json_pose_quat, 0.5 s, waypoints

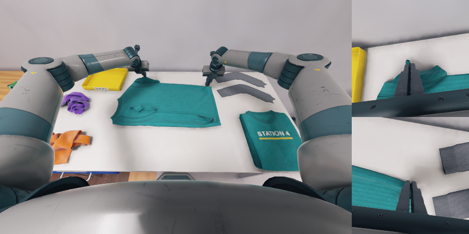R 798 -233 838, 27 0 -96, -1 -100 0, 5. L 868 236 871, 55 0 -84, 0 -100 0, 4. Base. Head 0 57. Camera 127 0 1436, 54 0 -84, 0 -100 0
{"right": {"position": [0.798, -0.233, 0.838], "rotation": [0.001, -0.991, 0.003, -0.134], "gripper": 0.005}, "left": {"position": [0.868, 0.236, 0.871], "rotation": [0.000, -0.958, 0.002, -0.287], "gripper": 0.004}, "base": [0.000, 0.000, 0.000], "head": [0.000, 1.000]}

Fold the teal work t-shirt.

{"right": {"position": [0.771, -0.232, 0.854], "rotation": [0.001, -0.982, 0.003, -0.190], "gripper": 0.006}, "left": {"position": [0.805, 0.235, 0.914], "rotation": [0.001, -0.953, 0.002, -0.302], "gripper": 0.006}, "head": [-0.001, 0.999]}
